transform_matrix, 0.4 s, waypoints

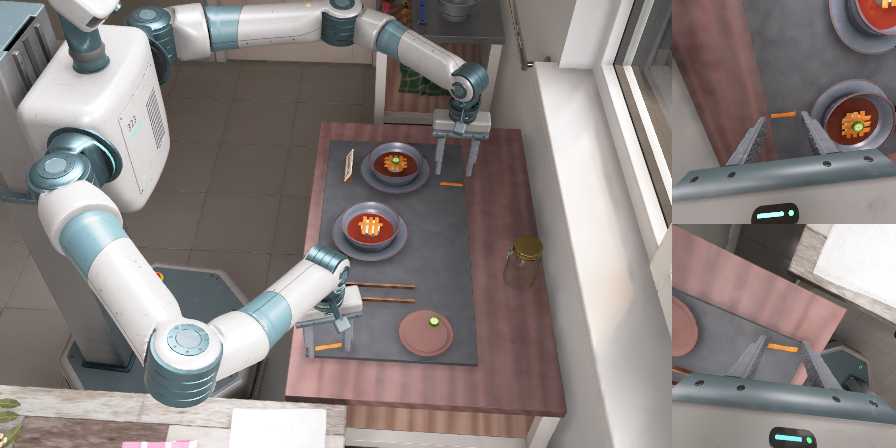R 538 -267 23, 0 0 -100, -94 -33 0, 64. L 773 249 71, -1 0 -100, -100 -5 1, 63. Base. Camera 677 -1031 1255, -10 66 -74, 99 14 -1
right matrix: 0.335 -0.942 0.002 0.538 -0.942 -0.335 -0.004 -0.267 0.005 0.000 -1.000 0.023; gripper: 0.064
left matrix: 0.046 -0.999 -0.010 0.773 -0.999 -0.046 -0.002 0.249 0.001 0.010 -1.000 0.071; gripper: 0.063
base: 0.000 0.000 0.000

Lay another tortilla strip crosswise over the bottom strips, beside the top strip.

right matrix: 0.334 -0.942 0.004 0.538 -0.942 -0.334 -0.005 -0.267 0.006 -0.002 -1.000 0.021
left matrix: 0.046 -0.999 -0.004 0.775 -0.999 -0.046 0.002 0.249 -0.002 0.003 -1.000 0.067
base: -0.001 0.000 0.000
